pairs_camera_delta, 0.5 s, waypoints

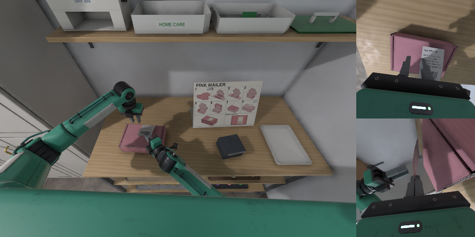R -172 91 732, -63 -49 60, -2 78 62, 0. L -235 10 761, 0 61 79, 100 6 -4, 26. Base. Head 2 52. Camera 779, 0 -61 -79

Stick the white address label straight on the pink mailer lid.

R: position x=-20 y=+37 z=+24 rotation rx=-0.1 ry=+0.4 rz=+0.3 grip=-1 | L: position x=+26 y=+19 z=+27 rotation rx=-0.1 ry=+0.4 rz=+0.4 | base forward=+0 left=+0 turn_left=+0.0 | head pan=+0.1 tilt=-0.1
